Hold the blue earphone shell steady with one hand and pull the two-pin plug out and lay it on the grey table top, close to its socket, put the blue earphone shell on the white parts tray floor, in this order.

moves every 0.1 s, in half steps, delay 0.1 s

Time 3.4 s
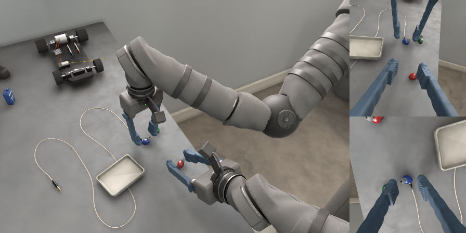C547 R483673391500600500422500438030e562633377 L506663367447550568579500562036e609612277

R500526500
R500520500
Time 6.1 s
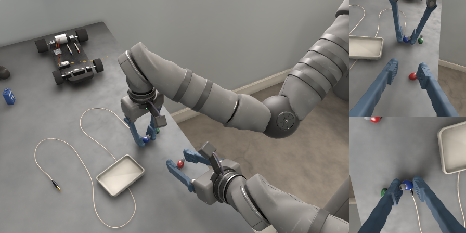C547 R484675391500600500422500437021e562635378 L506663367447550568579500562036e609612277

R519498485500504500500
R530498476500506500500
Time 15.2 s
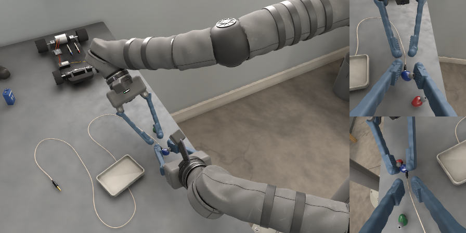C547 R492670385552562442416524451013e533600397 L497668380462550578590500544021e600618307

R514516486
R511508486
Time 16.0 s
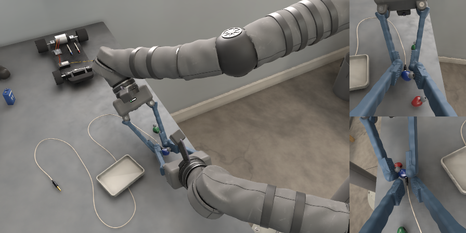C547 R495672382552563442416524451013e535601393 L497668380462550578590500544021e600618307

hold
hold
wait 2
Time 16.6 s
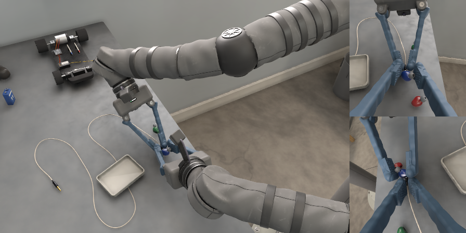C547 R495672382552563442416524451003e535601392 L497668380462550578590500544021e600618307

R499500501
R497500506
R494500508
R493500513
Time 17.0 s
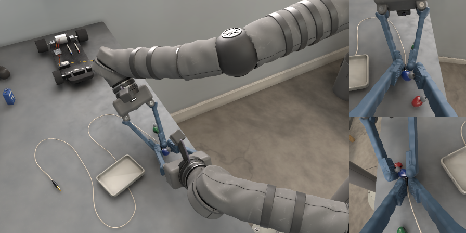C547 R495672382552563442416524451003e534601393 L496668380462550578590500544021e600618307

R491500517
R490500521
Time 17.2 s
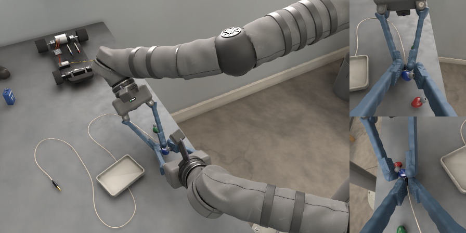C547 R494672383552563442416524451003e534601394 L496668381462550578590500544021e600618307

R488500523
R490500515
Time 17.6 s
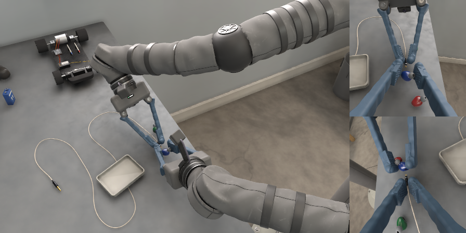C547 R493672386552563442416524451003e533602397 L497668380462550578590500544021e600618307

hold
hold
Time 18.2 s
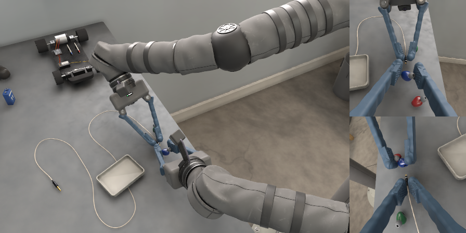C547 R492673387550565443416523452003e533602398 L496668380462550578590500544021e600618307

R496506504524494530500
R494508506525494531500
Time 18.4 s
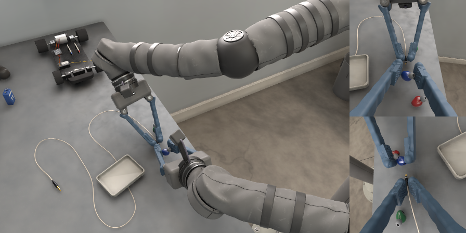C547 R492673388544574449414518452003e537602388 L497668380462550578590500544021e600618307

R494508506528494531500e549514418
R496508504527496533500
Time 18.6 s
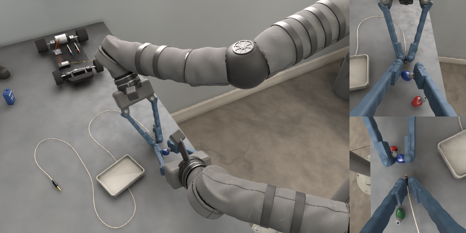C547 R491674388539580455414515452003e539603384 L497668380462550578590500544021e600618307

R494508503527496533500
R496508504527496533500
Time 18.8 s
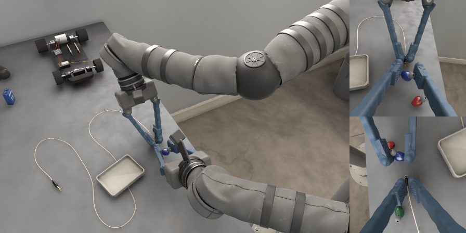C547 R491675389529588464413509452003e546605375 L497668380462550578590500544021e600618307

R496506504525494531500
R497506503522496526500
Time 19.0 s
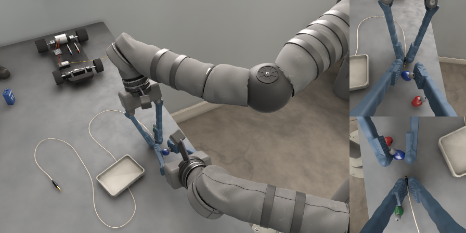C547 R490675389523592469413505451003e548607372 L497668380462550578590500544021e600618307

R497504503518496521512
hold
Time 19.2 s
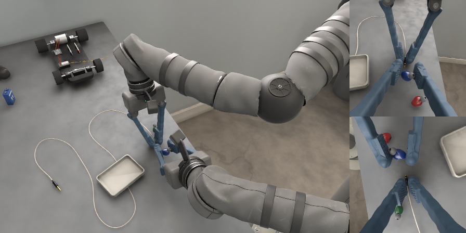C547 R490676389515596477413501450003e555611366 L497668380462550578590500544021e600618307

hold
hold
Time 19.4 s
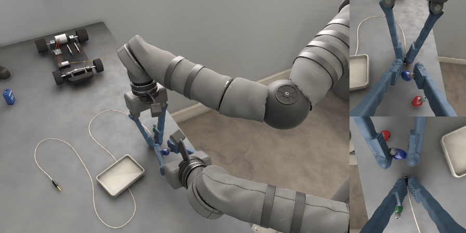C547 R490676389513597479414500450003e556612365 L497668380462550578590500544021e600618307

hold
hold
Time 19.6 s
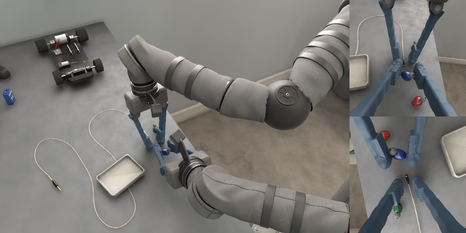C547 R490676389512597479414500450018e557612365 L497668380462550578590500544021e600618307

hold
hold
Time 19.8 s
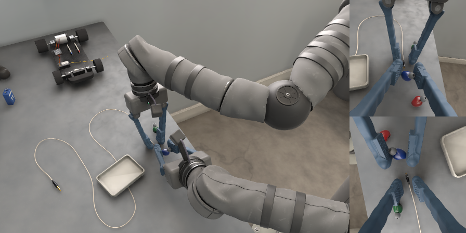C547 R490676389513597479414500450018e557612365 L497668380462550578590500544021e600618307

hold
hold
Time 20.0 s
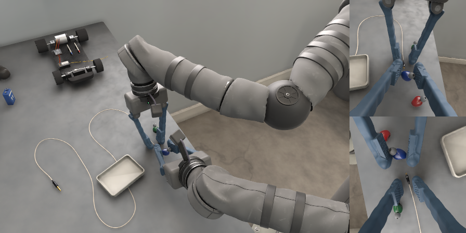C547 R490676389513597479414500450018e557612365 L497668380462550578590500544021e600618307

R499490501500500500503
R496480504500500500506 L497498500
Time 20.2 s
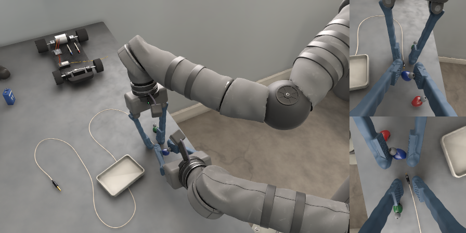C547 R490676389513597479414500450018e557612365 L497668380462550578590500544021e600618307

R494466508 L483492491501490501500
R493456513500500500507 L466484483501476501500
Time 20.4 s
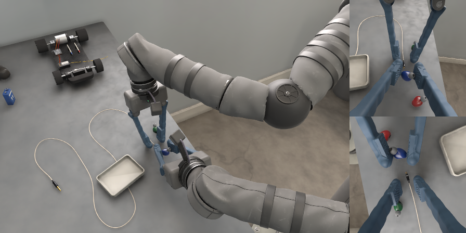C547 R490674390513597479414500450024e556611365 L496668380462550578590500544021e600618307

R490448518496500499500 L444480468503458503500
R486442522492500494506 L425478461503446503500
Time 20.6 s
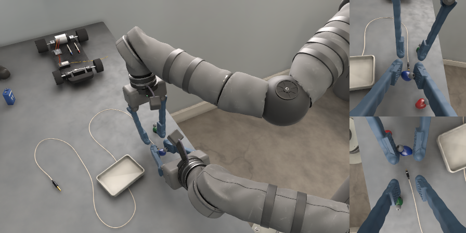C547 R489669391512597479414500450030e554607365 L492666378453550573584500554021e600618304

R480438531485500490500 L414484455504438504500e487464484
R477436537479500487506 L414492455504438504500e477448503
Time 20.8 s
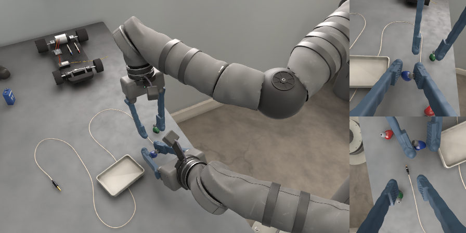C547 R488665393514596476414500450036e552605366 L486665375444549567577500564021e600617303

R478444535478500486500 L431502461503448506500e474446514
R483454531480500488500 L451506475501460504500e474448525
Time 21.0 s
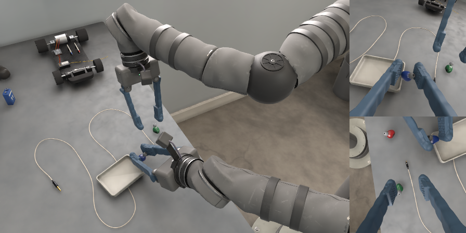C547 R485659397518593468413500450041e544595373 L478664371430547554561500579021e597611304

R486462525483500491500 L463510486503470503500e470434541
R487466521486500491500 L465510481501474501500e468428553
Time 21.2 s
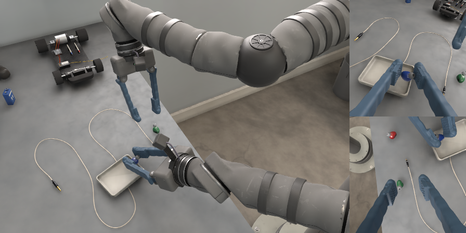C547 R484655399521591464414500450041e540591377 L475665370425546547553500585021e595606306

R488470520486500491500 L465510476501476501500
R489476517487500493503 L468504476499480501500
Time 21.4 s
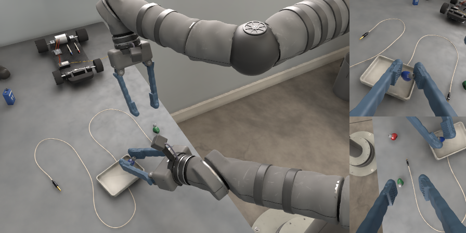C547 R483653401524589460414500450041e537587381 L472666368422546543548499588021e593601311

L478500483
hold
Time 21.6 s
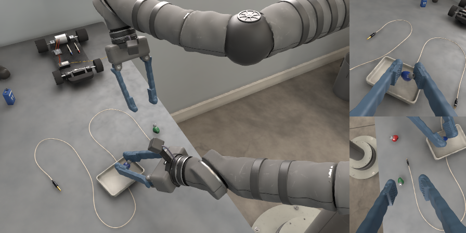C547 R482651402525587457413500450044e535585384 L470666366420545539543500590021e592598315

R500498500
hold
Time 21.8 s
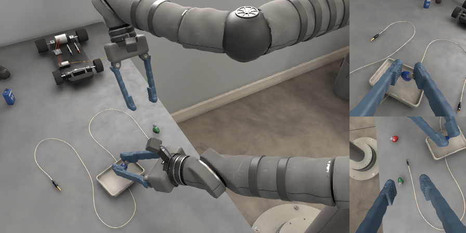C547 R482651402525587457413500450044e535585384 L469666366419545538543500590021e592598316

hold
hold
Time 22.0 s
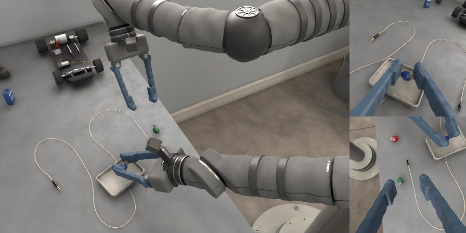C547 R482651402525587457413500450044e535585384 L469666366419546538543500590021e592598316

hold
L500506500
L500512500
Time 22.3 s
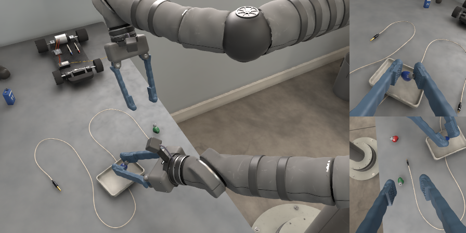C547 R482651402525587457413500450044e535585384 L469667366420546538543500590021e592599316

L500520503
L500526500
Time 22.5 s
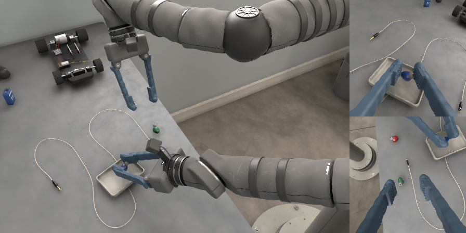C547 R482651402525587457413500450044e535585384 L469668366420546538543500590021e592600316

L500528500
L500524497
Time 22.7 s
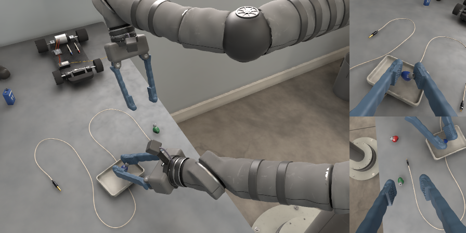C547 R482651402525587457413500450044e535585384 L469670367420546538543500590021e593603316

L500516497
hold
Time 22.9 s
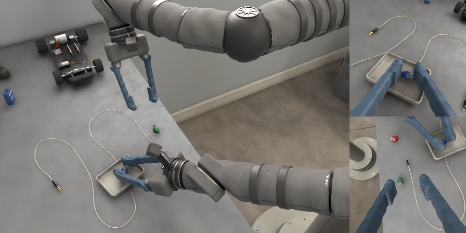C547 R482651402525587457413500450044e535585384 L469672366420546538543500590021e595609317

hold
hold
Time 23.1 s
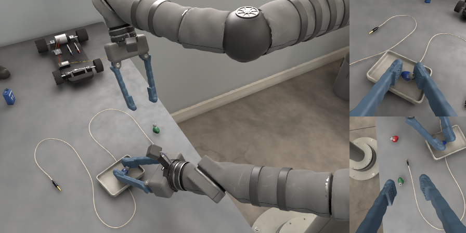C547 R482651402525587457413500450044e535585384 L469672366419546538543500590021e595610317

L500500500
hold
L500500500500500500510
L500500500500500500508
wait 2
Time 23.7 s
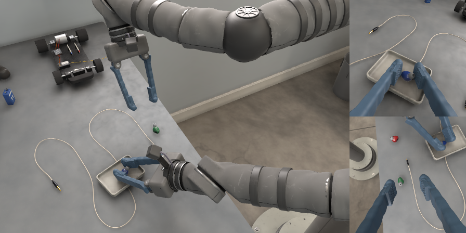C547 R482651402525587457413500450044e535585384 L469672366419546538543500590021e595610317

hold
hold
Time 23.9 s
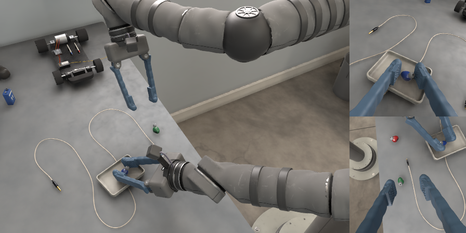C547 R482651402525587457413500450044e535585384 L469672366419546538543500590029e595610317

L500494503
L501484501
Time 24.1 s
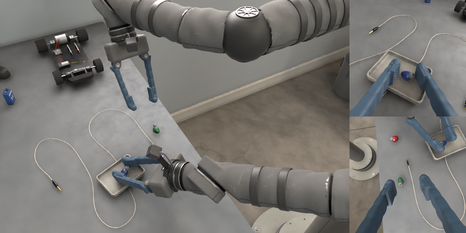C547 R482651402525587457413500450044e535585384 L469672366419546538543500590029e595609317

L501470501
L503458497500500500503e479420487
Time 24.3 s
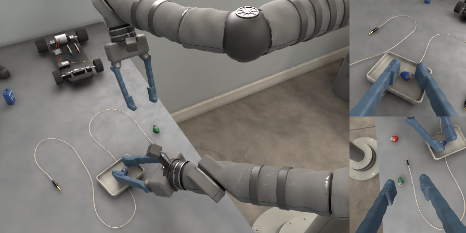C547 R482651402525587457413500450044e535585384 L470671367419545538543500590029e593605316

L509446497500500500508e480402483
L517436495e483388477
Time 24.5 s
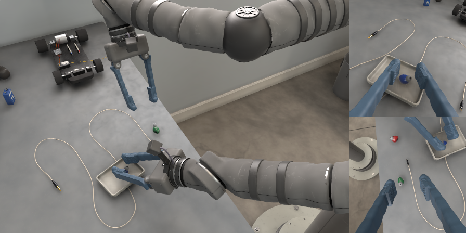C547 R482651402525587457413500450044e535585384 L470667367419545538543500590029e591597315

L528428492499500499517e489376472
L540422486e497372466
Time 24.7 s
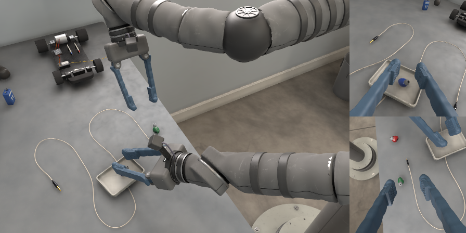C547 R482651402525587457413500450044e535585384 L471661366419545538543500590029e590587313

L544426488499498499521e505386465
L540438492
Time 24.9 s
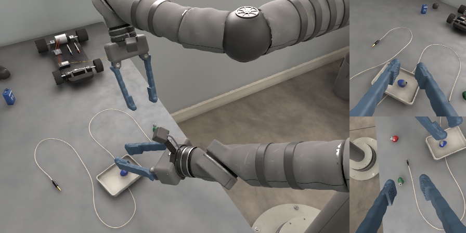C547 R482651402525587457413500450044e535585384 L475655365419545538542500591029e590576310

L528458497
L514476500
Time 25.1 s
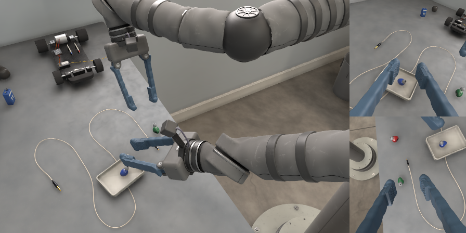C547 R482651402525587457413500450044e535585384 L477651364419545537542501591040e591572309

L507490501501502499500
L501496501
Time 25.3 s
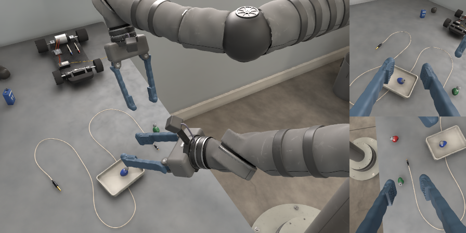C547 R482651402525587457413500450044e535585384 L479648364419545537542501591050e591568308

hold
hold
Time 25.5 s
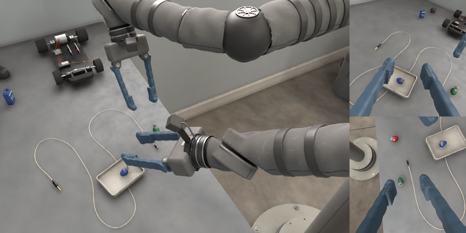C547 R482651402525587457413500450044e535585384 L479647364419546537542500591050e591568307

hold
hold
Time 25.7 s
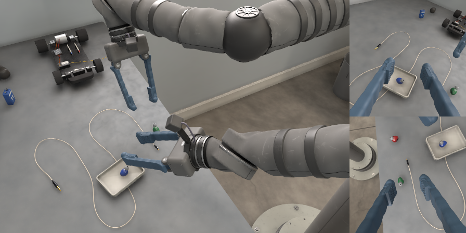C547 R482651402525587457413500450044e535585384 L479647364419546538542500591050e591568307

hold
hold
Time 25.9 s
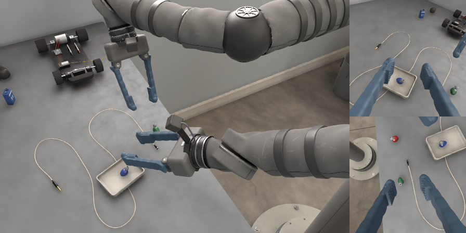C547 R482651402525587457413500450044e535585384 L479647364419546538542500591050e591568307

hold
hold
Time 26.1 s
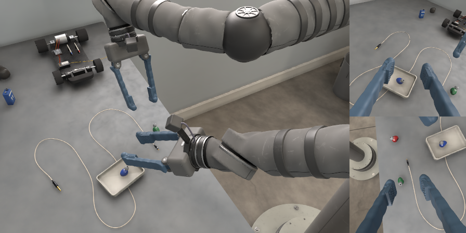C547 R482651402525587457413500450044e535585384 L479647364419546538542500591050e591568307

hold
hold
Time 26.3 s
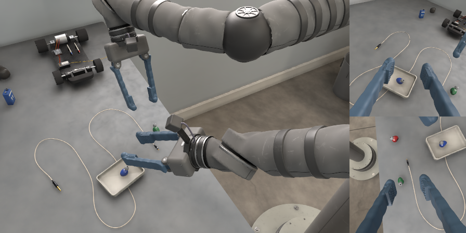C547 R482651402525587457413500450044e535585384 L479647364419546538542500591050e591568307

done
